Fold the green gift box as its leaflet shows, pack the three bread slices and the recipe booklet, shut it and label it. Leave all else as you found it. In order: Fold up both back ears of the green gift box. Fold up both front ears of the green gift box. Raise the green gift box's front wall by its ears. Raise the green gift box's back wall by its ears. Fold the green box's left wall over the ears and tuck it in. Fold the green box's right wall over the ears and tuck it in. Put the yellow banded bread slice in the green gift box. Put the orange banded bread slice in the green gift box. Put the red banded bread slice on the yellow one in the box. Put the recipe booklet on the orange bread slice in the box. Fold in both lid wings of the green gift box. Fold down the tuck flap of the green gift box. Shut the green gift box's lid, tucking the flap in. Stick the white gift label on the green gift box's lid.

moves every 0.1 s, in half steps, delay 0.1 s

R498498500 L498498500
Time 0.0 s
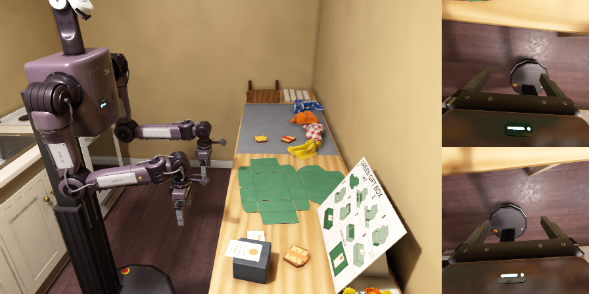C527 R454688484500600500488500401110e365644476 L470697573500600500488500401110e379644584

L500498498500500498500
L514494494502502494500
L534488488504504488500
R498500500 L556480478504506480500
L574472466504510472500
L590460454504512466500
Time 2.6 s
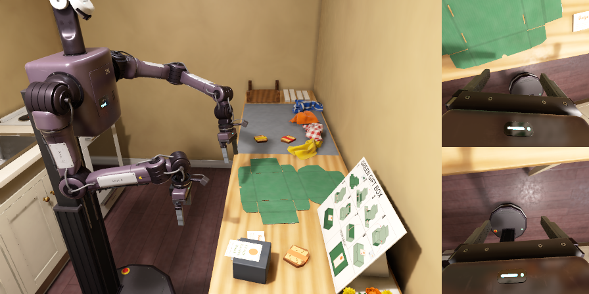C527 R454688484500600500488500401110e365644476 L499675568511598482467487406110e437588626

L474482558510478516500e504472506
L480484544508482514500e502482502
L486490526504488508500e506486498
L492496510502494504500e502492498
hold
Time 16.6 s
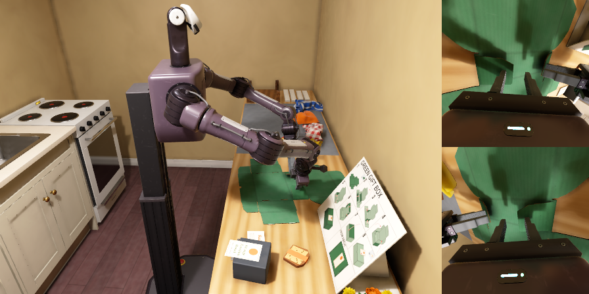C527 R574708558498585553501553415040e525616474 L574709581500585447501447415040e511616646

R496518502 L496518494e510504482
R498510500 L498510498
R498508500
hold
hold
hold
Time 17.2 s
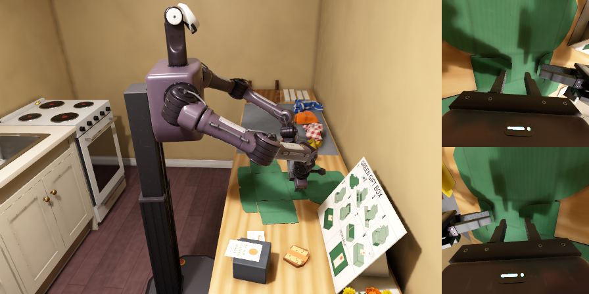C527 R573711559499584554502554416039e524618476 L573711580501584446501446416040e511617644

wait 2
R498502498 L498504500
R498480488488500500500 L498480512512500500500
R498454472474500500500e520454498 L498456528526500500500
R500444450466500498500 L496444546534500500500
R490452436466500498500 L486452558536500502500
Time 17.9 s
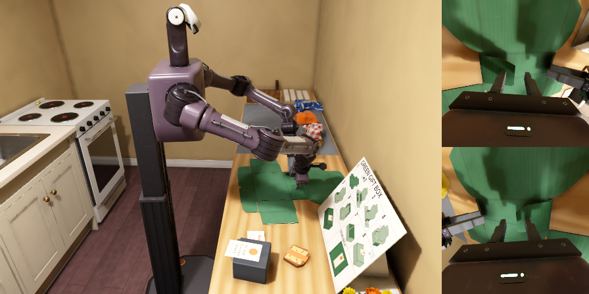C527 R574705555499590543502543410040e526614475 L573705585501590457501457410040e511614646

R460466440470500500500 L458464554530500502500
R428478452476500500500 L428476540524500500500
R414492458482500500500e492490460 L412492536518500500500e464484542
R412504460488500500500e488496460 L410506534512500500500e460488540
R414516460490500500500 L412516534508500500500
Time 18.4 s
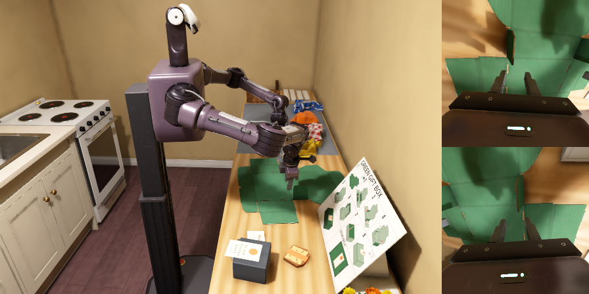C527 R559699541500598521502521402040e526606466 L558699598501598480502480402040e506606656

R414522460492500502500 L412520532508500502500
R414522460494500502500 L414522532508500502500
R416522460494500500500 L414522532506500500500
R414524460494500500500e480508470 L412522532506500500500
R414522462494500500500 L412522534508502500500
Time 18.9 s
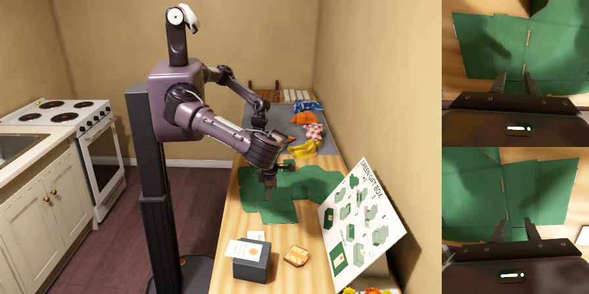C527 R535705530500599514502514401040e520609455 L534705607501599486502486401040e491605667

R416522462492500500500 L414522534506502500500
R422524464494500500500 L420524530506500502500
R450536476496500500500 L450534518
R482546490 L484544504
R500540498 L500540500e516516490
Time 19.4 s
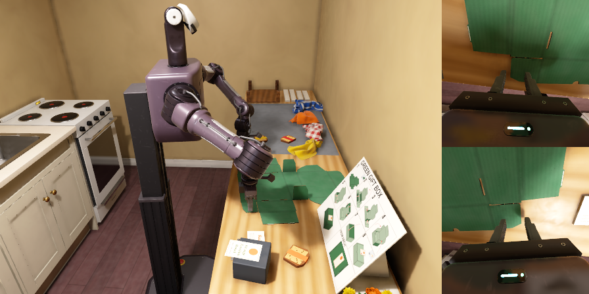C527 R517713522500600509502509400040e514612448 L515713615500600491501491400040e479603673

R502526500 L502526498e514508494
L500510500
R498508500
hold
hold
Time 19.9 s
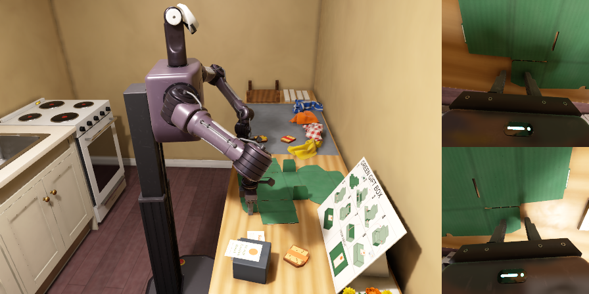C527 R517717522500600508502508400040e514615450 L516717615500600492501492400040e481605671

R498506510e506500508 L500506488
R498504520 L500506480
R498504526506500500500 L500504472494500500500
R498502528 L500504466
R498502526510500500500 L500502470490500500500
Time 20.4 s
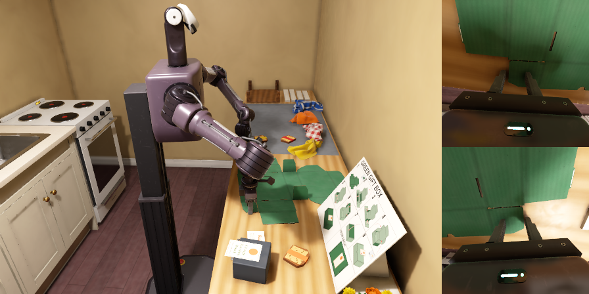C527 R517717525500600507502507400040e515615452 L516717613500600493502493400042e483606670

R498500518 L498500472
R498494518510500500500 L498494472490502498500
R498484518512500500500 L498486472488502498500
R498474520512500500500 L500474472486502500500
R496464524512500500506 L498466470486502500506
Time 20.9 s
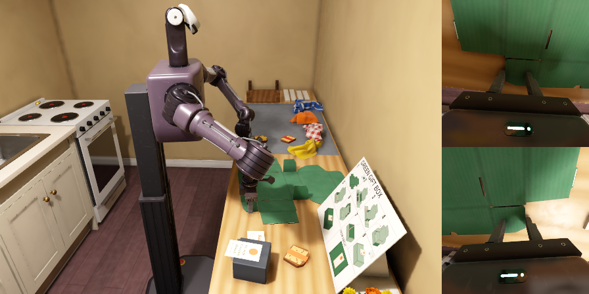C527 R518715526500600509502509400043e515615452 L516716612500600491502491400044e482606671

R496458532516500500500 L498460464486500500500
R496454540518500500500 L498454456484500500500
R496454552518500500500e506488500 L498454442482502498500
R496458564520500500500e510490508 L498460432478502498500
R496468578526498502500 L500472420472502500500
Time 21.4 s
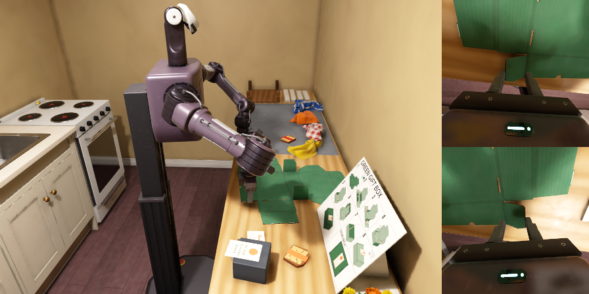C527 R517703531500599515501515401043e516611450 L516703606501599486502486401044e480602673

R496484584532498502500 L500488412468502500500
R496508584536500502500 L500508410462502500500
R496530572536500502500 L500530422462502500500
R496546556534500502500 L498546442464500500500
R498544548534500500500e470536484 L498546448464500498500
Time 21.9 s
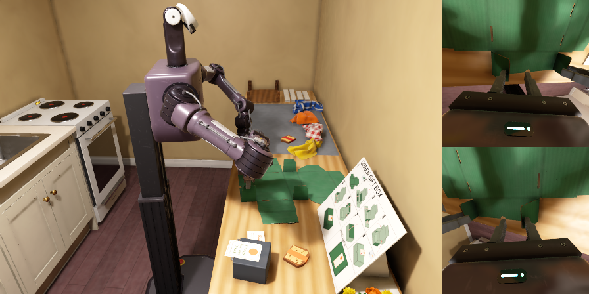C527 R517701550499592540501540408040e515614451 L516701587500592461502461408040e481603672

R496536536526500498500e480526494 L496538460474500498500e506520492
R492538522516500498500e486524504 L492538472486500498500e514520488
R494530510 L496530486494500498500
R498520502 L498518494
R500510500502500500500 L500510498
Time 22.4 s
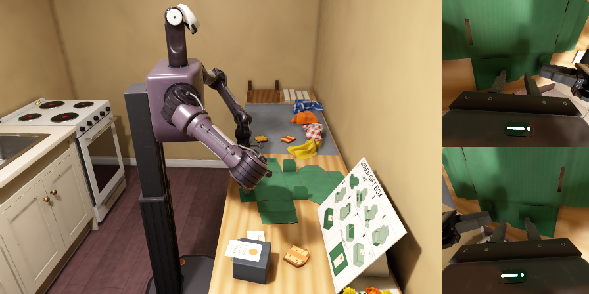C527 R517711558499584554502554416039e510622451 L516711579501584446501446416040e482610669

hold
hold
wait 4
R500502498498500500500 L500504500
R500480488486500500500 L500480512512500500500
R500454472474500500500 L500456526526500500500
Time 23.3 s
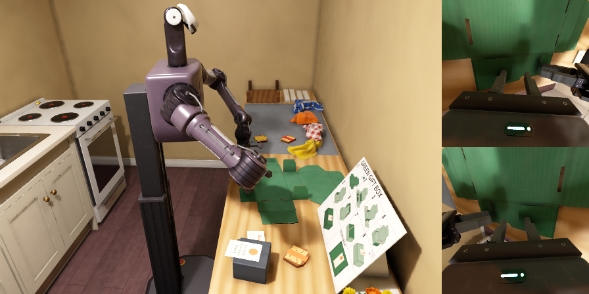C527 R517711558499584554502554416039e510622451 L516711579501584446501446416039e482610669

R500446454468500500500 L498446544534500500500
R498456440466500498500e530458512 L496454556534500500500
R498472456478500498500e520470510 L496474540522500500500
hold
L498498500
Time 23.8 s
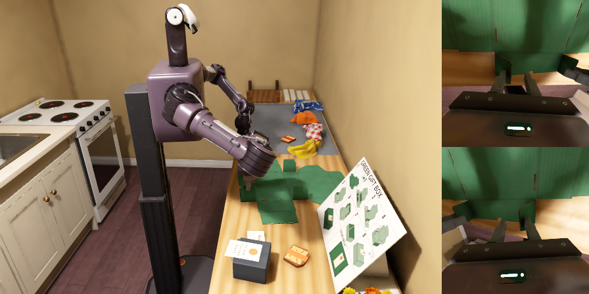C527 R517701547499595532502532405040e517614453 L516701590501595469501469405040e482604671

L500498498
hold
hold
L496498496
hold
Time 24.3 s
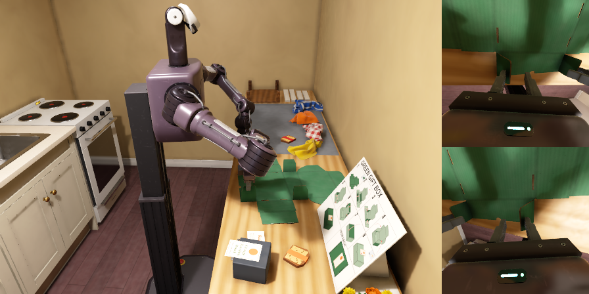C527 R517701547499595531502531405040e517614453 L516701590501595469501469405040e482604671

L496500496
hold
hold
hold
R512500494494502488503 L500504504504498486500
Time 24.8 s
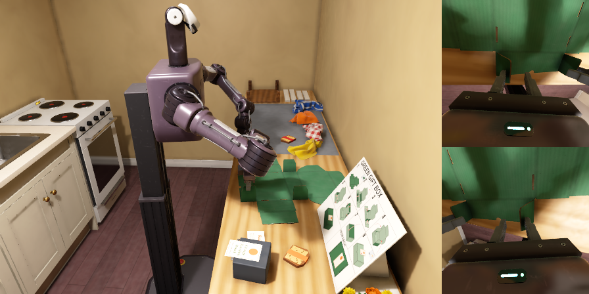C527 R517701547499595531502531405040e517614453 L516701590501595469501469405040e483604671

R524500488490504478506 L504508508510496474497
R528500486490504476500 L502508510512494468500
R528500486488504474510 L504506510512494466496
R528500486488504474500 L504506508512494468500
R530500488488504474505 L504506508510496468500
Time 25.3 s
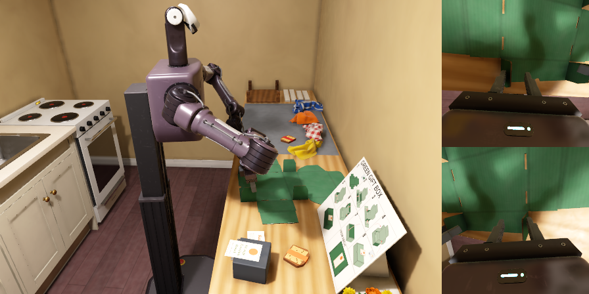C527 R524701544519596522504521402050e518614456 L517703592526594478499478402038e477604673

R530500486488504476500e498520512 L504506508510496468500
R526500486490504476503e488532506 L504506508510494468497
R524500486490504476500e488532506 L504504508510494468500
R524498486490502478504e486528508 L502502508512496470500
R528498488490504476500e488526508 L504502510512496470500
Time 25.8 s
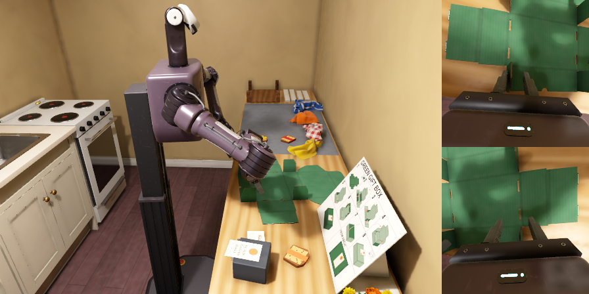C527 R532701541541590511504510401060e517619459 L519704595553584489498488401033e472607673

R532502486488504476510e488524508 L504504508510496468497e506570470
R544508490490504478500e494512504 L504504510512494466500e500578462
R556518492492504482500e502496502 L502502510512494466500e494578458
R544516492496502488500e506492502 L502500504510496474500e492556468
R520506496 L500498500504498486500
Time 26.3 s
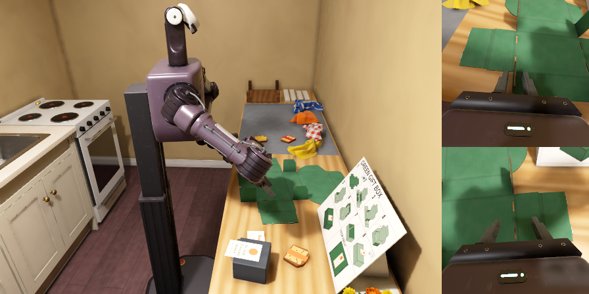C527 R544704538558581501501500400070e515624461 L519706598574567500501499400030e472624665

hold
L500498498500500498470
hold
hold
hold
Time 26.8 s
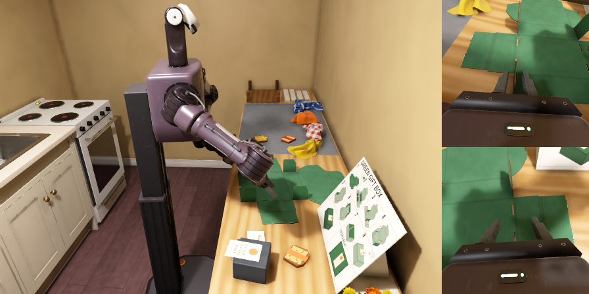C527 R546704538559581501502500400070e516623461 L520706599577564501502500400029e471628663

hold
hold
hold
L502498498500500510500
L510496498500500526500
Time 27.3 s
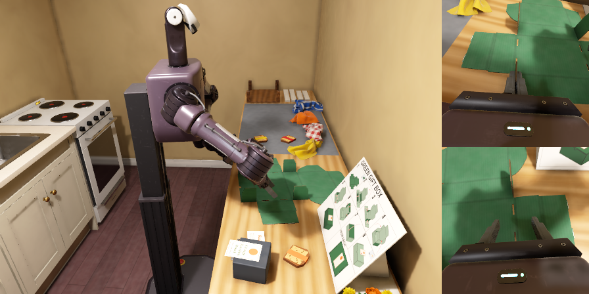C527 R545704538559581501502500400070e516623461 L520705598576565501502500400003e471628663

L512496498500500532500
L510498498500500528500
L508498498498500524500
L506500496498500524500
L504500496500502522500
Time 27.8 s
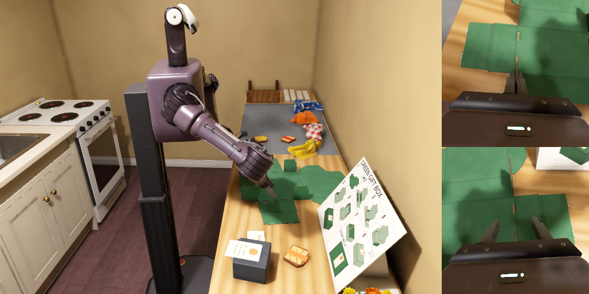C527 R546704538559581501502500400070e516623461 L524705598558582501502499400003e472616670

L502500498500502522500
L502502498500502522500
L502504500500500524500
L502504500500500526500
L504504500500500528500
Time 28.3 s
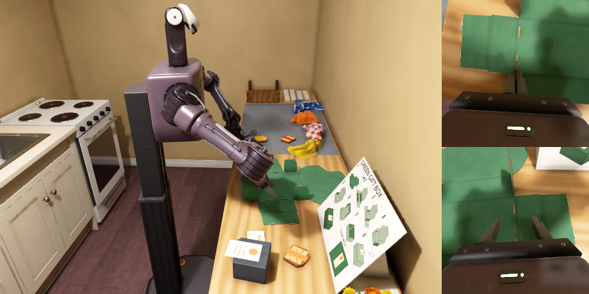C527 R546704538559581501502500400070e516623460 L526704598541591501501500400003e473613671

L508506500500500532500e552528470
L510508498500500538500
L510510498500500540500
L510512498500500540500e566514460
L510514498498500540500e570498462
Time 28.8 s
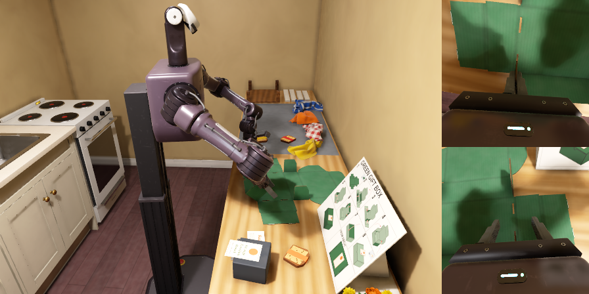C527 R545704538559581501502500400070e516622461 L530705599511599500502500400003e486620663

L510516498498500538500e570490460
R498504498 L510522498500500528500e558488464
R498514498 L514528498e540490472
R504520500 L518538500500500500500e526492482
R514524502 L520544500e520496484
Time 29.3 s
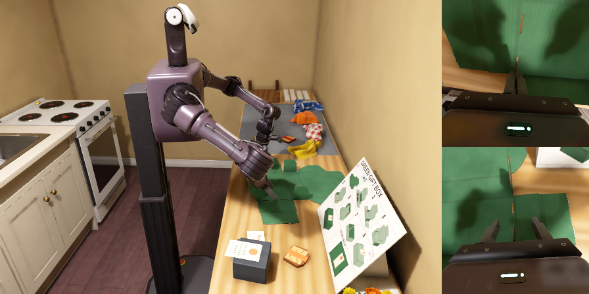C527 R545706538559581501502500400070e517622461 L534707599485599500502500400003e502616654

R522526502 L514548500e516500484
R522528502 L508548500e512504486
R514528500 L500540500
R508524500 L492528500
R502522498
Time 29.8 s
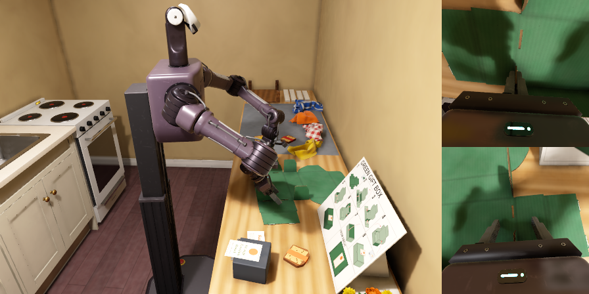C527 R551713538559581502502501400070e519620465 L539713598485599500503500400003e507614651

hold
R496514498498500498500
hold
L492514500
L498500500500500500500
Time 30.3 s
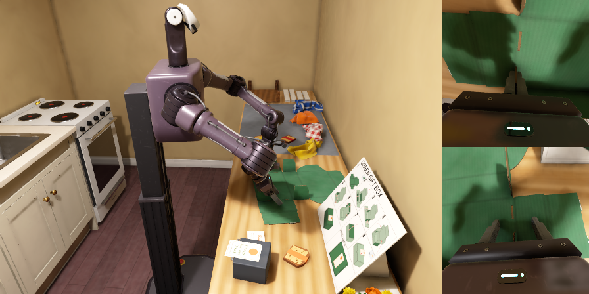C527 R551714538557582502502501400070e519620465 L539714598485599500503500400003e507615651

L498498500
hold
hold
L498498500500500500500
hold
hold
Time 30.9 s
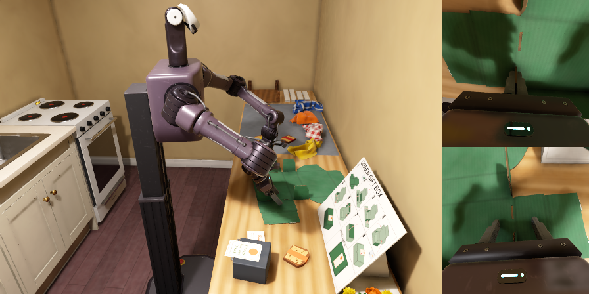C527 R551714538557582502502501400070e519620465 L539713599484599500504500400003e507615650

hold
hold
L498500500500500500540
L498500500500500500540
L500498498500502500540
L500498498500502500540
L498498498500500498532
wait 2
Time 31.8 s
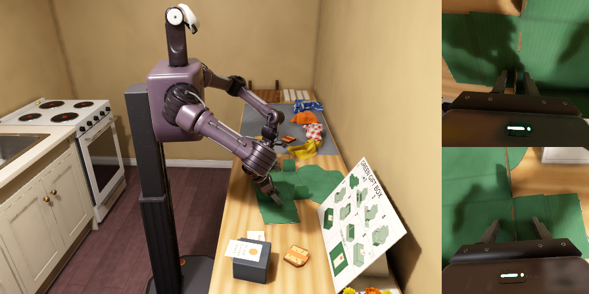C527 R552714538557582502502501400070e519620465 L539713599485599499503500400042e507615651

hold
L518498502500502498500
L550494504500504498500
L574488504e542480464
L582480504e548472458
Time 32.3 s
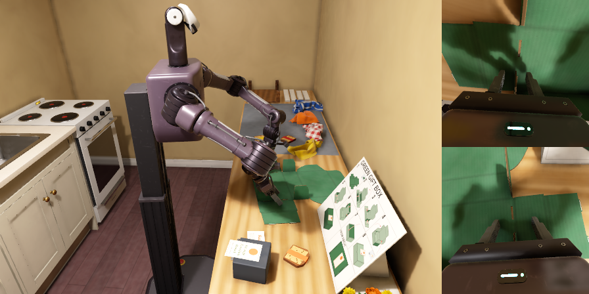C527 R552714538557582502502501400070e519620465 L544713599486599500502500400046e509615649

L586474504e544478452
L584474506
L584478504500500498495
L584486498
L566492494502500498480e540488420
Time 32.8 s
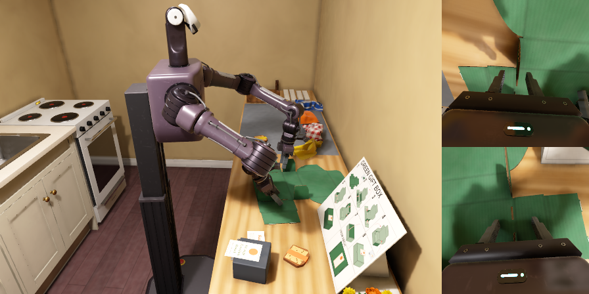C527 R552714538557582502502501400070e519621465 L568707601486599499502500400046e520609636

L532496492e524486450
L506498494
hold
L494498500500500500500
R492512498 L496498500
